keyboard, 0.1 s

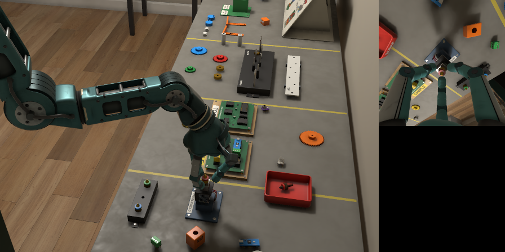R 33 744 788, -1 100 0, -100 -1 -4, 27, tips 0 -22 153, 19 11 152, -19 11 152. Base. Camera 839, 0 61 80, 100 0 0

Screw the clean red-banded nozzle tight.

> x1 thumb 0 1 0 index -1 -1 0
